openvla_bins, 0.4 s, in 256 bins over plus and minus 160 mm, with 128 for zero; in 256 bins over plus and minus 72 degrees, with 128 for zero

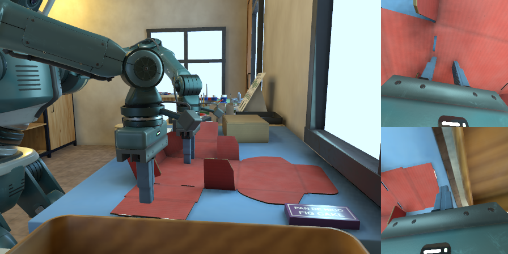R -74 114 494, 1 98 18, -21 18 -96, 0. L -4 89 861, 1 98 18, -22 17 -96, 39. Base. Camera 250, -1 -99 -17

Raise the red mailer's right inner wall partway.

128 156 135 127 128 128 0 128 128 128 128 128 128 93 128 128 128
